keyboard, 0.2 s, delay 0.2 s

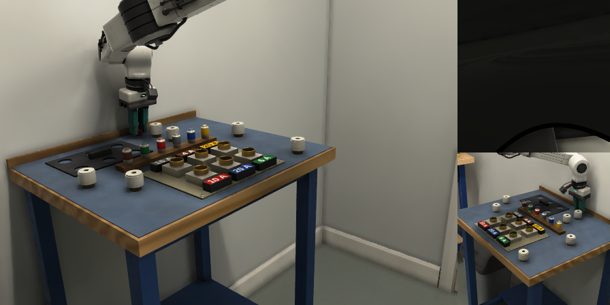R -275 348 1258, -11 99 11, 69 -1 72, 21. Base. Camera 373, -1 32 95, 100 3 0

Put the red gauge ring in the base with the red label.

> d24 r18 s42 x7
